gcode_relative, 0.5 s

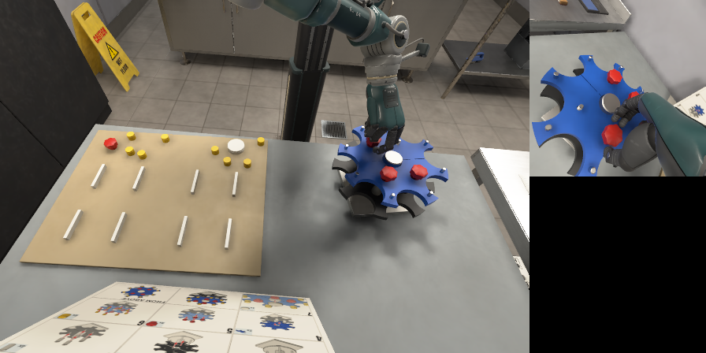R 411 5 156, -9 -2 -100, 99 13 -9, 40, tips 15 19 124, 24 74 126, 6 74 126, -10 41 61, -21 40 55. Base. Camera 808 -357 611, -58 13 -81, 17 98 4

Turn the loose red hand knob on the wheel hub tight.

G91 G1 X-0.6 Y1.2 Z-0.5 A-0.2 B0.1 C48.3 S38.4
M100 (ring) 0.1 -0.4 2.3
M100 (little) 0.1 -0.2 2.7
